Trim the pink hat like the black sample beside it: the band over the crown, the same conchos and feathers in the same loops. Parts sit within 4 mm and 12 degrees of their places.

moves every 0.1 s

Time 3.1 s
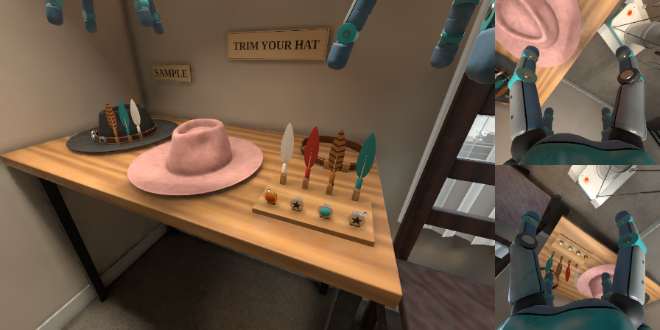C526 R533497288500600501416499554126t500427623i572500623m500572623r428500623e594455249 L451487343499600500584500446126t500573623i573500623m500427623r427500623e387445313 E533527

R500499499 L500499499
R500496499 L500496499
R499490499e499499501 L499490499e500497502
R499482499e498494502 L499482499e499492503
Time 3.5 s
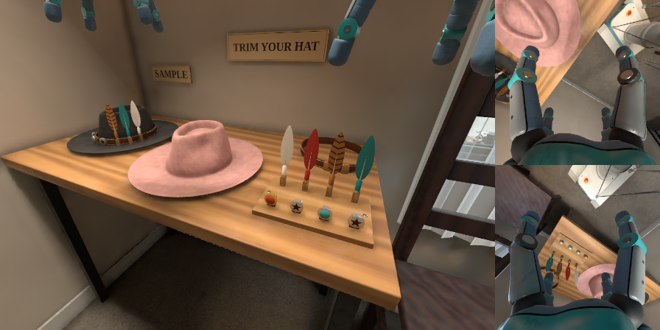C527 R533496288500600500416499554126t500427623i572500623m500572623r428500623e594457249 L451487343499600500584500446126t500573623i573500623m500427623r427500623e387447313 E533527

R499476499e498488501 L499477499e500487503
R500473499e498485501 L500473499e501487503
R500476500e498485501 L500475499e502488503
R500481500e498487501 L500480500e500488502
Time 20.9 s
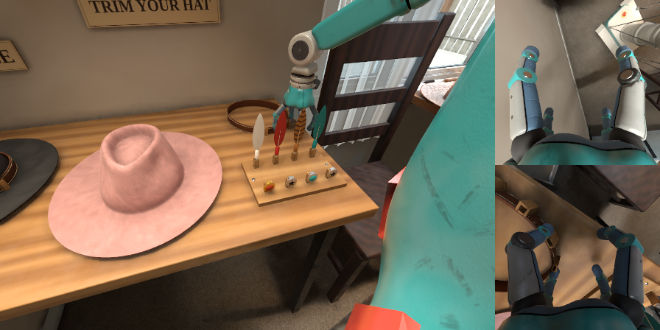C540 R534580391500600500506500400083t500448624i545500623m500544623r446500623e577486348 L379483196500600499565501576126t500573623i573500623m500427623r427500623e396450130 E450540

Rt500505500i494500499m500494499r510500500
Rt500516499i486500496m500486496r522500498
Rt500522498i481500494m500480494r530500496
Rr527500496
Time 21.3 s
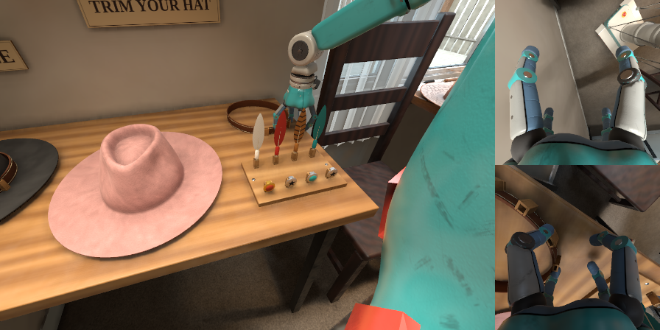C540 R534580391500600500506500400066t500449623i529500621m500528621r450500623e577486348 L379483196500600499565501576126t500573623i573500623m500427623r427500623e396450130 E450540

R501497500t500521497i488500496r528500495
R501486500i495500499
R500472500m500499500
R500458500
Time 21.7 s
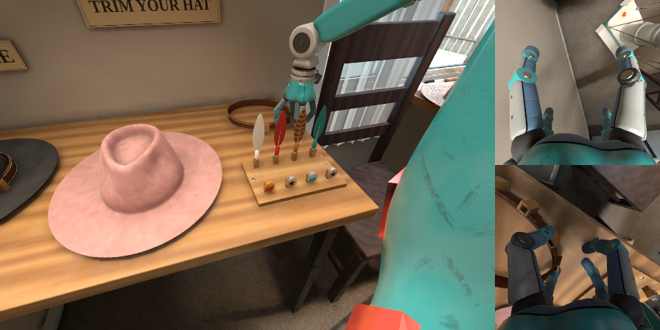C540 R534574391500600500506500400053t500451623i518500618m500517618r450500623e579483348 L379483196500600499565501576126t500573623i573500623m500427623r427500623e396450130 E450540

R500449499
R498443498499500500500
R495441495499501500500
R485446485500503500500
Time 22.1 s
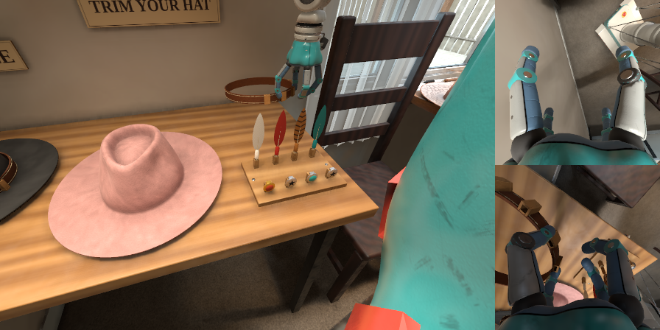C540 R533550390500600500506500400053t500451623i518500618m500518618r450500623e585469348 L379483196500600499565501576126t500573623i573500623m500427623r427500623e396450130 E450540

R474456475500505500500
R465473466500507500500
R460489460500508500500e487500505
R458498458499509500500
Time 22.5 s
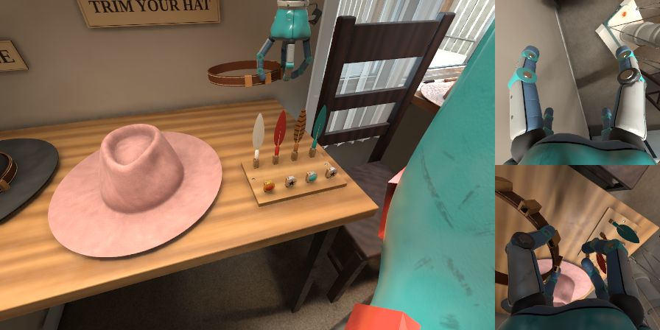C540 R521538379500600500498500400053t500451623i517500618m500518618r450500623e583464349 L379483196500600499565501576126t500573623i573500623m500427623r427500623e396450130 E450540

R457500458499509500500
R457501457500509500500
R457501457500509500500
R456502457500509500500
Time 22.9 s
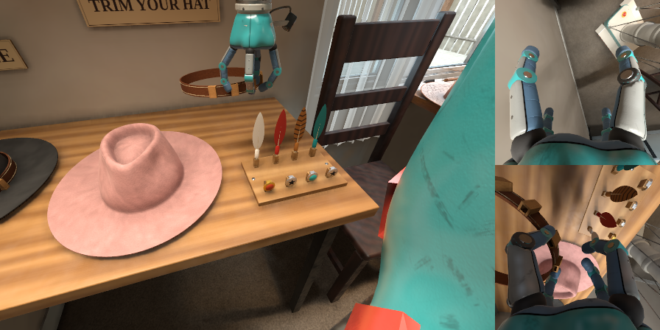C540 R502538360500600500484500401053t500451623i517500618m500518618r450500623e571471353 L379482196500600499565501576126t500573623i573500623m500427623r427500623e396450130 E450540

R457502458500509500500r528501495
R457501458500509501500r528501495
R457501458500509501500r528501495
R457501457500509500500r528502495e449514496
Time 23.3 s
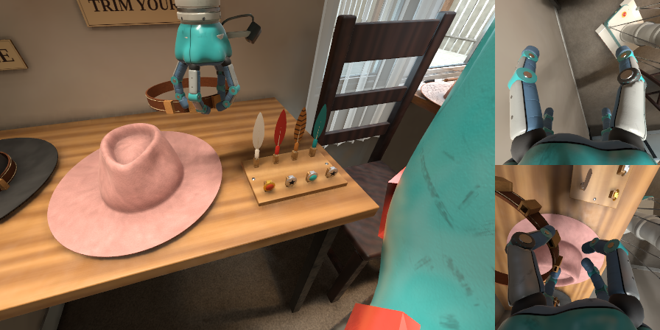C540 R483539341500600499471499404053t500451623i517500618m500518618r450500623e551480354 L379482196500600499565501576126t500573623i573500623m500427623r427500623e396450130 E450540

R457501457500509500500r528502495
R457501458501509501500r528502495
R458502458501508500500r528502495
R461501460500508500500r528502495
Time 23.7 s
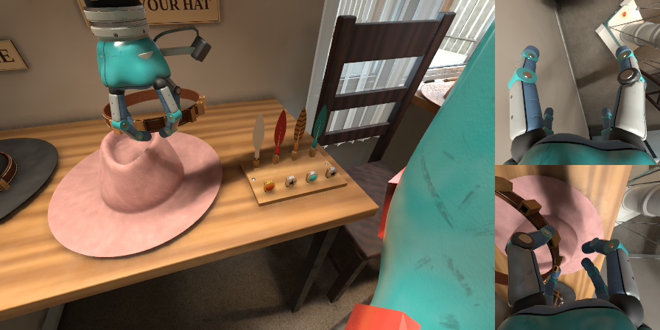C540 R461541320500600500457500410053t500451623i517500618m500518618r450500623e528485348 L379482196500600499565501576126t500573623i573500623m500427623r427500623e396450130 E450540

R465500465500507501500r528502495
R473500473500506501500r528502495
R482500481500504500500r528502495
R490499490r528502495
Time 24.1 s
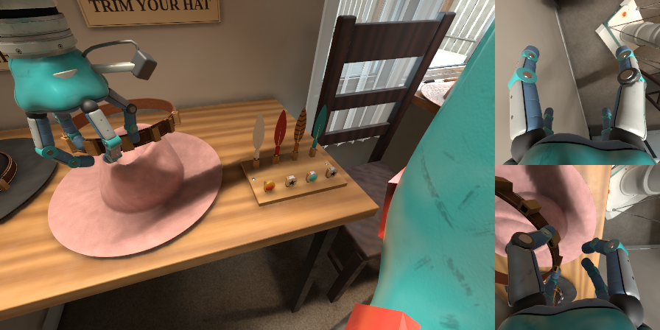C540 R449541308501600499449500414053t500451623i517500618m500518618r450500623e513488341 L379482196500600499565501576126t500573623i573500623m500427623r427500623e396450130 E450540

R497498496500501501500r528502495
R500499499r528502495
Rr528503495
Rr528503495
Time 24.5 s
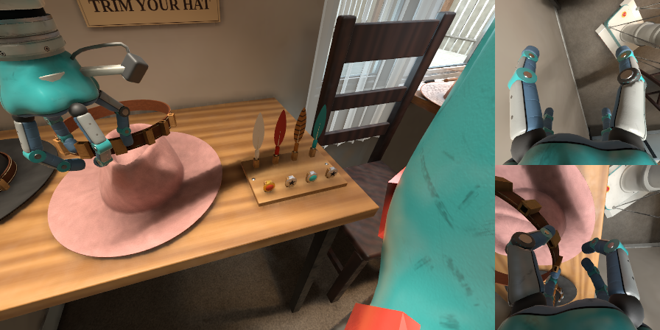C540 R448542307500600499448499414053t500451623i517500618m500518618r450500623e512488340 L379482196500600499565501576126t500573623i573500623m500427623r427500623e396450130 E450540

Rr528503495
Rr528503495
Rr528503495
R501500500r528503495
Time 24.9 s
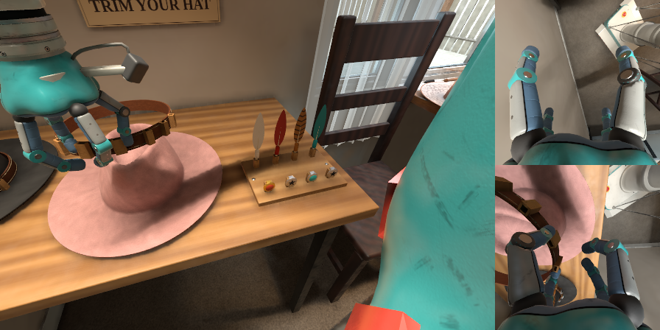C540 R448542307500600499448499414053t500451623i517500618m500518618r450500623e513488340 L379482196500600499565501576126t500573623i573500623m500427623r427500623e396450130 E450540

R501509500501499499500r528503495
R502520501501498499500r528503495
R503529501500498500500r528503495
R502535501500498500500r528503495
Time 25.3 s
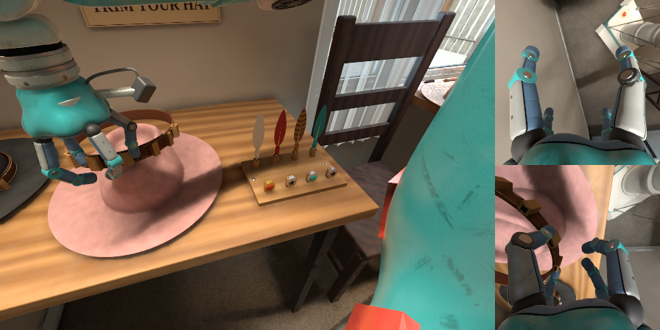C540 R448550307501600500450500413053t500451623i517500618m500518618r450500623e513492339 L379482196500600499565501576126t500573623i573500623m500427623r427500623e396450130 E450540

R502538500r528503495
R501537500r528504495
R501535499r528504495
R501532499r528504495
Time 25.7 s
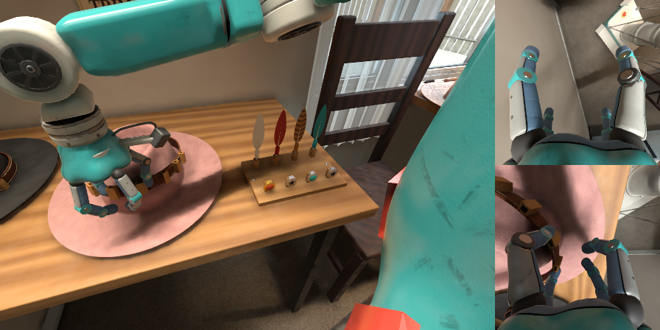C540 R449567307501600500451500413053t500451623i517500618m500518618r450500623e514500335 L379482196500600499565501576126t500573623i573500623m500427623r427500623e396450130 E450540

R501524499r528504495
R501515498r528504495
R501507499r528504495
R501502499r528504495
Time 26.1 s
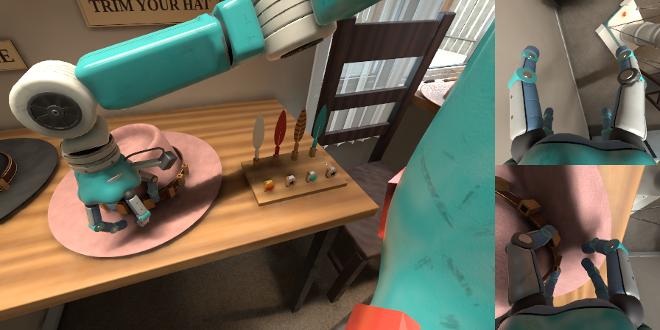C540 R449575307501600500451500413053t500451623i517500618m500518618r450500623e514504333 L379482196500600499565501576126t500573623i573500623m500427623r427500623e396450130 E450540

R500500499r528504495
Rr528504495
Rr528504495
Rr528504495
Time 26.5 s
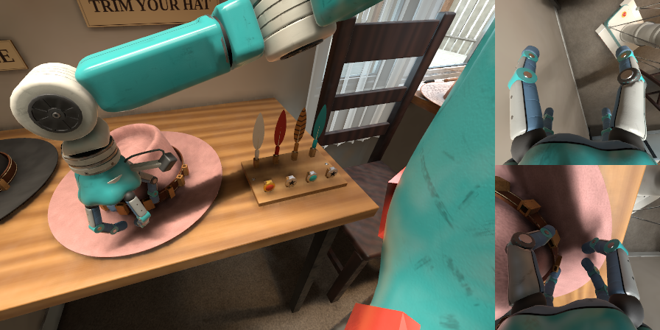C540 R449576307501600500451500413053t500451623i517500618m500518618r450500623e514504333 L379482196500600499565501576126t500573623i573500623m500427623r427500623e396450130 E450540

Rr528504495
Rr528505495
R501499500r528505495
R501503499500501501500r528505495
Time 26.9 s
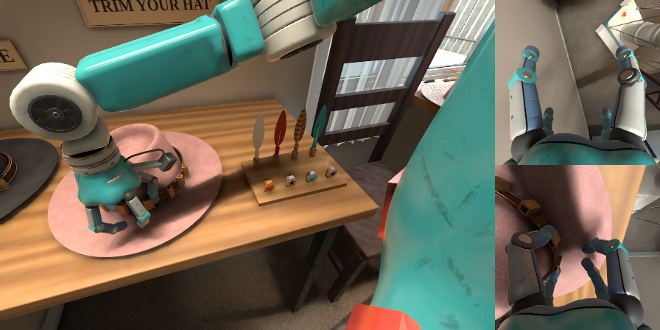C540 R449575307501600500451500413053t500451623i517500618m500518618r449500623e514504333 L379482196500600499565501576126t500573623i573500623m500427623r427500623e396450130 E450540

R500506498500502501500r528505495
R500506497r528505495
R501505498r528505495
Rr528505495
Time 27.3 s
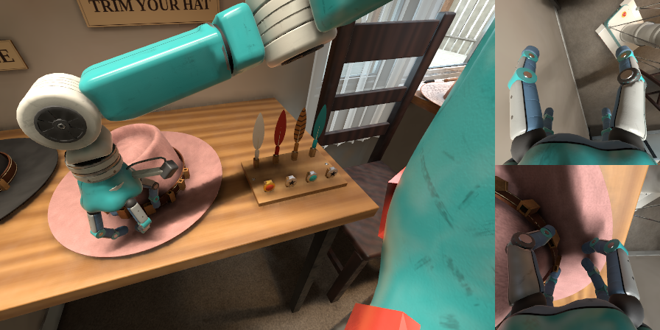C540 R449578306500600500449500414053t500451623i517500618m500518618r449500623e514506332 L379482196500600499565501576126t500573623i573500623m500427623r427500623e396450130 E450540

R501500499r528505495
Rr529505495
Rr529505495
R501499499499500500500t500497500r505501500
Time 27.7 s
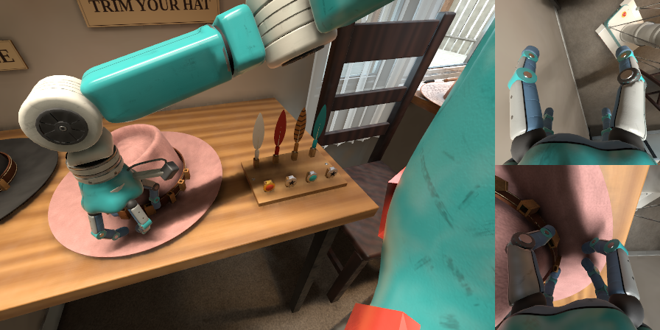C540 R449579306500600500449500414053t500451623i517500618m500518618r449500623e514506332 L379482196500600499565501576126t500573623i573500623m500427623r427500623e396450130 E450540

Rt500489499r494500500
Rt500487498r492500499
Rt500487497r492500499
Rt500495499r496500499
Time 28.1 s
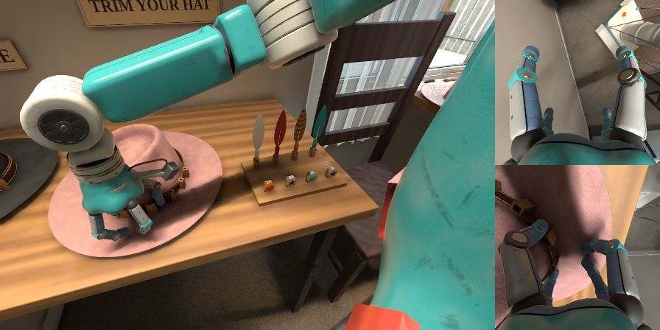C540 R449579306500600499449499414066t500438621i517500618m500518618r443500622e514506332 L379482196500600499565501576126t500573623i573500623m500427623r427500623e396450130 E450540

Rt500504501r501500500
Rt500507502r504500501
Rt500507502
Rt500504501
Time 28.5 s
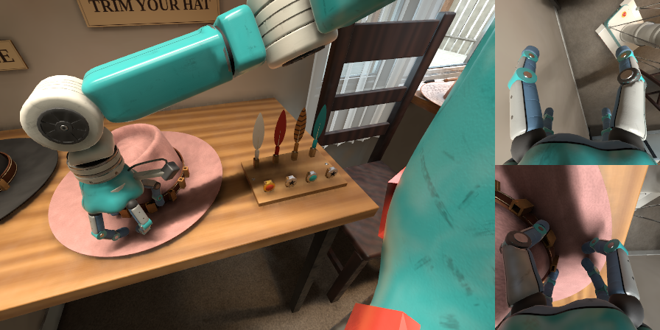C540 R449579306500600499449499414062t500442622i517500618m500518618r445500623e514506332 L379482196500600499565501576126t500573623i573500623m500427623r427500623e396450130 E450540

hold
Rt500502500
hold
hold
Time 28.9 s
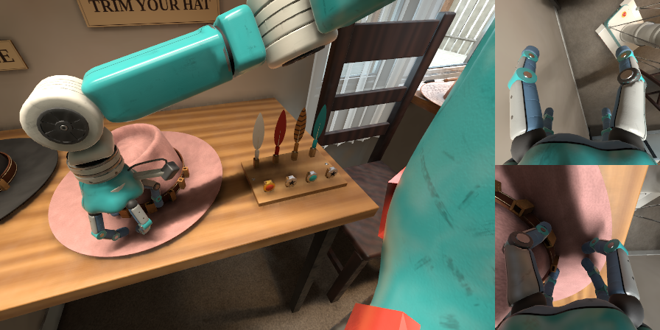C540 R449579306500600499449499414060t500445623i517500618m500518618r446500623e514506332 L379482196500600499565501576126t500573623i573500623m500427623r427500623e396450130 E450540

R500494500
R500488500
R501483500
R502480499e500488507
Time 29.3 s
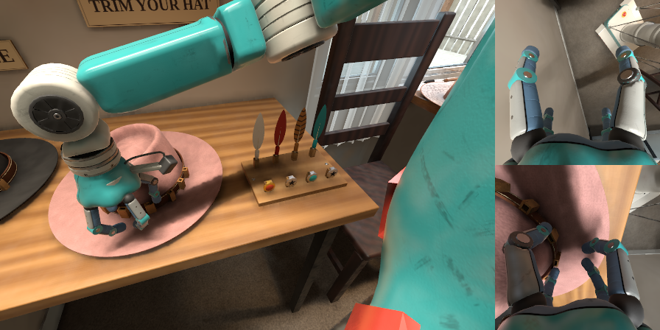C540 R449575306500600499449499414059t500445623i517500618m500518618r446500623e514504333 L379482196500600499565501576126t500573623i573500623m500427623r427500623e396450130 E450540

R506479497501499500500
R514482496502496500500
R528490502503492499500
R541496511505488499500
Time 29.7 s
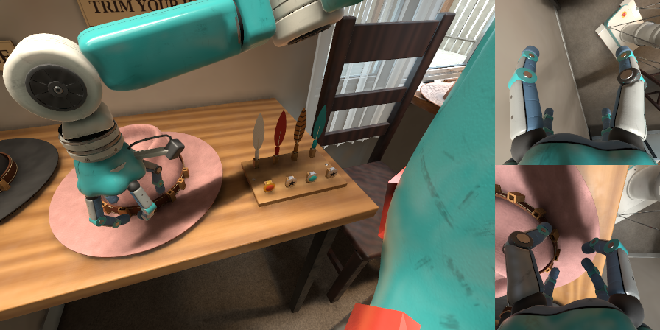C540 R453568305500600502453501412059t500445623i517500618m500518618r446500623e518500338 L379483196500600499565501576126t500573623i573500623m500427623r427500623e396450130 E450540

R549500516506485499500
R553500518506483499500
R554499519506483499500
R554500518507483499500
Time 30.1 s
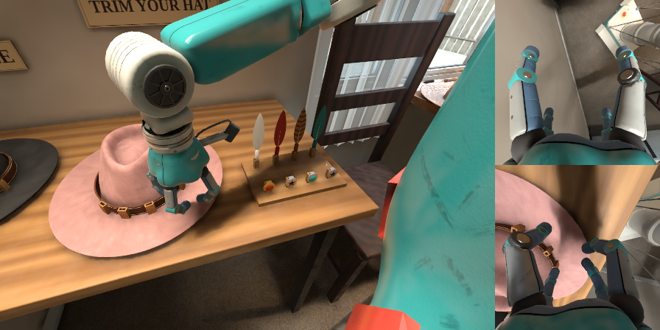C540 R478568314499599512478511403059t500445623i517500618m500518618r446500623e536496347 L379483196500600499565501576126t500573623i573500623m500427623r427500623e396450130 E450540

R553500518507483499500
R553500518506483499500
R554499518506483499500
R553500518507483499500
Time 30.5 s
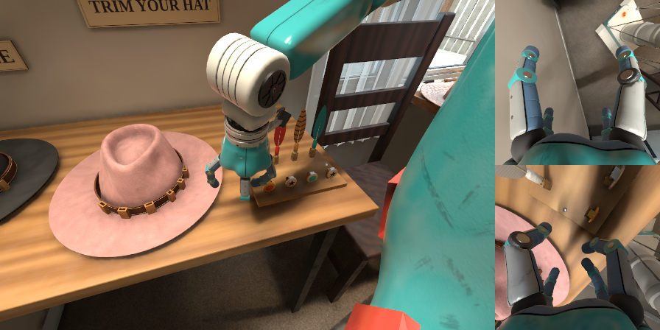C540 R498569321496598520501520402059t500445623i517500618m500518618r446500623e556488352 L379483196500600499565501576126t500573623i573500623m500427623r427500623e396450130 E450540

R549500517507485499500
R543499514505487499500
R533499511504490499500
R524500508503493499500
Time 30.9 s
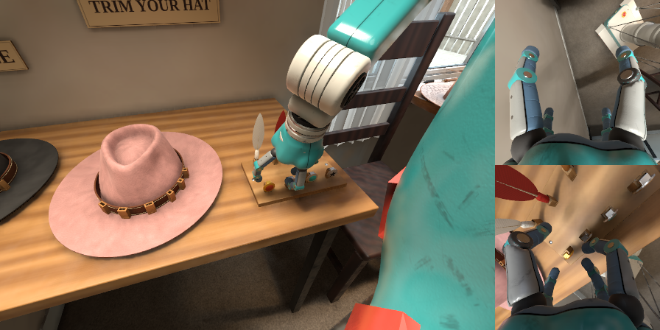C540 R519569329492596528524530407059t500445623i517500618m500518618r446500623e574480351 L379483196500600499565501576126t500573623i573500623m500427623r427500623e396450130 E450540

R513499504502496499500
R504499501
R500499500500500500500
R500499500
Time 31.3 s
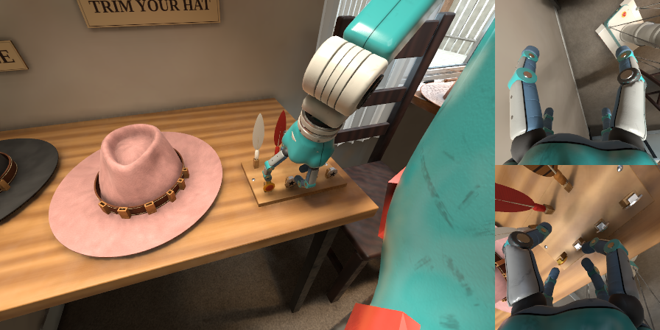C540 R523569330491595530527531409059t500445623i517500618m500518618r446500623e576478350 L379483196500600499565501576126t500573623i573500623m500427623r427500623e396450130 E450540

hold
Rt500513500i501500502m500496501r510500500
Rt500519502r513500501
Rt500510504i501500503m500497502
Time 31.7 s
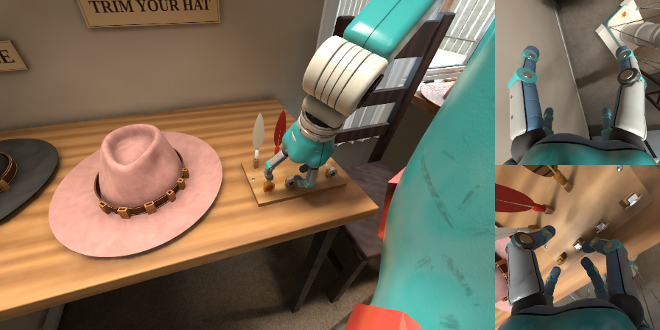C540 R523569331491595530527531409047t500455623i518500619m500516619r452500623e576478350 L379483196500600499565501576126t500573623i573500623m500427623r427500623e396450130 E450540

Rt500517500i501500503m500500502r510500501
Rt500525493i502500503m500502503r510500501
Rt500528491i502500503m500503503r510500501
Rt500524489i502500501r510500500
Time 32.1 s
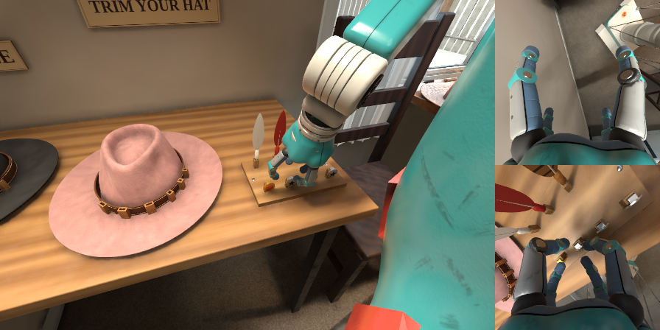C540 R523569331491595530527531409023t500480620i521500623m500517622r464500625e576478350 L379483196500600499565501576126t500573623i573500623m500427623r427500623e396450130 E450540

Rt500519490r511500499
Rt500516491r511500499
Rt500514491r509500498
Rt500513491r506500499
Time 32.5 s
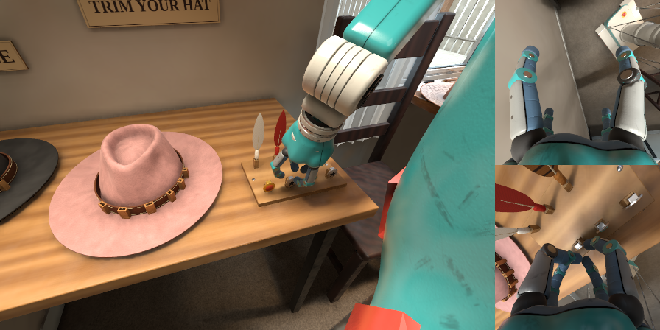C540 R523569331491595530527531409005t500499610i521500623m500518623r474500624e576478350 L379483196500600499565501576126t500573623i573500623m500427623r427500623e396450130 E450540

Rt500512491
Rt500512491
R500500500t500511487
R500509500t500511484
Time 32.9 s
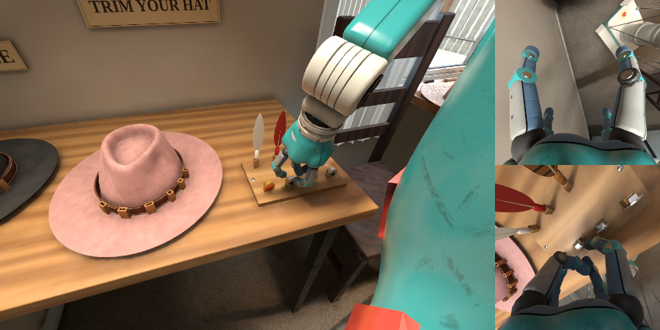C540 R523569331491595530527531409000t500516598i522500623m500518623r478500623e576478350 L379483196500600499565501576126t500573623i573500623m500427623r427500623e396450130 E450540

R500517500t500507489
R500518501t500504492
R500515500t500501495
R500508500
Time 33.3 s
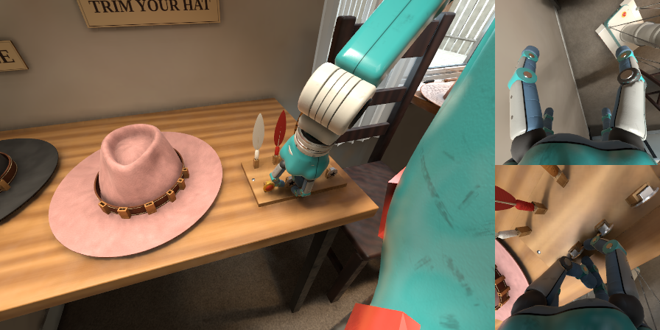C540 R522577331491595530527531409000t500523585i522500623m500518623r479500623e575484350 L379483196500600499565501576126t500573623i573500623m500427623r427500623e396450130 E450540

hold
Rr496500502
Ri500500501r494500502
Rt500500501i494500501r501500502
Rr505500501
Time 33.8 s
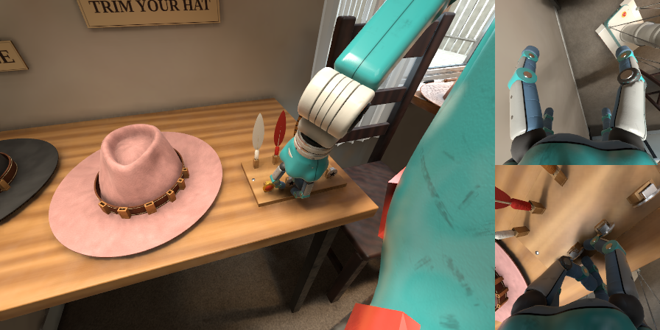C540 R522577331491595530527531409000t500523583i521500623m500518623r480500623e575484350 L379483196500600499565501576126t500573623i573500623m500427623r427500623e396450130 E450540

Rt500500501i493500500r506500500
Rt500500501r507500499
Ri495500497r508500498
Rr508500497
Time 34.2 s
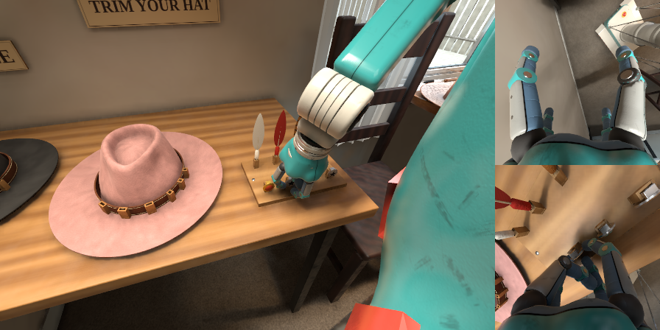C540 R522578331491595530527531409000t500523584i518500625m500518623r483500625e575484350 L379483196500600499565501576126t500573623i573500623m500427623r427500623e396450130 E450540

Rr507500496
Ri494500496r504500497
Ri492500496r501500498
Ri490500495r500500498
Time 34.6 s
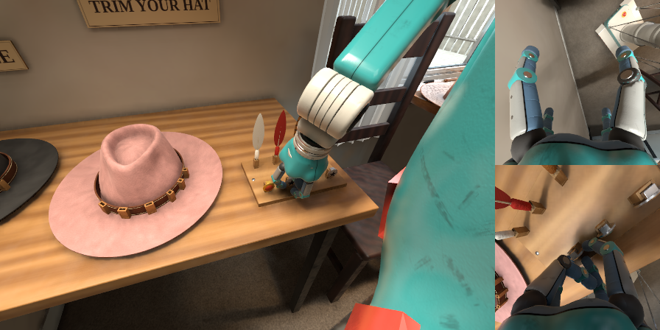C540 R522578331491595530527531409000t500523585i518500623m500518623r483500624e575484350 L379483196500600499565501576126t500573623i573500623m500427623r427500623e396450130 E450540

hold
Ri499500501r501500500
Rr503500500
Ri498500501r505500500
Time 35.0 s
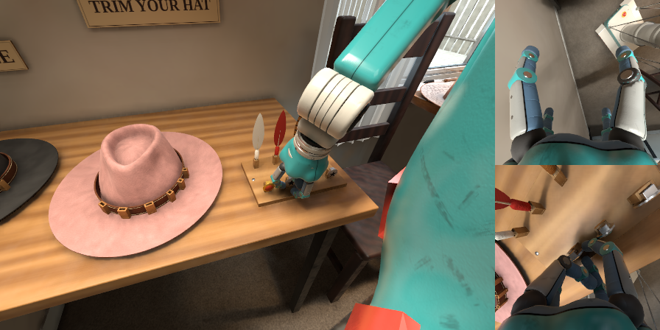C540 R522578331491595530527531409000t500523585i518500624m500518623r482500623e575484350 L379483196500600499565501576126t500573623i573500623m500427623r427500623e396450130 E450540

Rr506500499
Ri495500499r507500499
Ri493500498r507500498
Ri491500496r506500497
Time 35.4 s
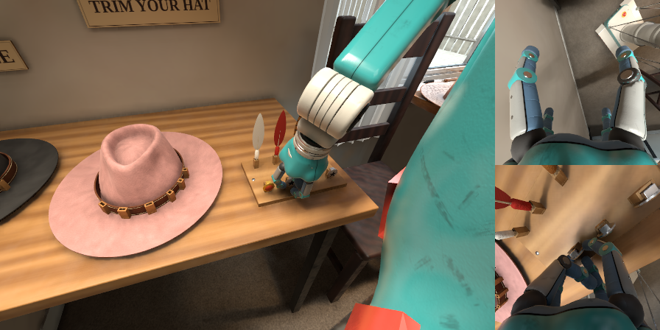C540 R522577331491595530527531409000t500523585i519500625m500518623r484500624e575484350 L379483196500600499565501576126t500573623i573500623m500427623r427500623e396450130 E450540

Rr505500497
hold
hold
hold
hold
